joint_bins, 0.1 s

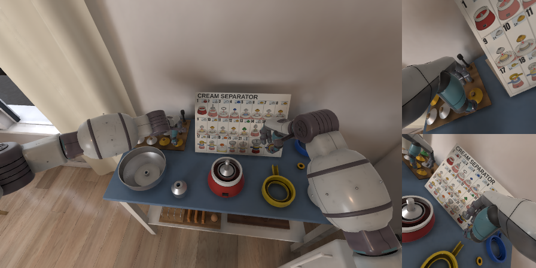R joints 12 48 11 110 52 -73 0, 586 -497 186, -1 0 -100, 99 16 -1, 26, tips 21 35 153, 34 82 154, 9 81 154. L joints 78 16 -90 79 31 -61 70, 779 -108 73, 2 0 -100, -99 15 -2, 59, tips 21 -18 153, 34 -98 155, 9 -98 154. Torso joints 542. Base. Camera 147 -222 810, 65 -1 -76, -8 -99 -6

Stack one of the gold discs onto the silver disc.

128 128 128 128 128 128 128 57 128 128 128 128 128 128 128 128 128 127 127 128 126 127 129 128 127 128 128 128 128 128 128 128 128 128 128 128 128 128
